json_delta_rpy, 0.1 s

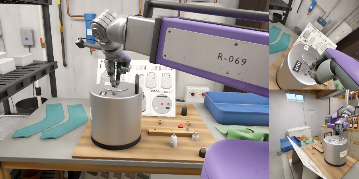R 478 447 275, 6 -1 -100, 99 -10 6, 0, tips 16 39 122, 24 53 121, 6 54 123, -8 29 66, -17 31 59. Base. Camera -218 324 490, 94 7 -32, 8 -100 3

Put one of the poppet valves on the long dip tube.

{"arm": {"position": {"x": 0.0, "y": 0.9, "z": -1.0}, "rotation": {"roll": -0.9, "pitch": 0.5, "yaw": 0.0}}}
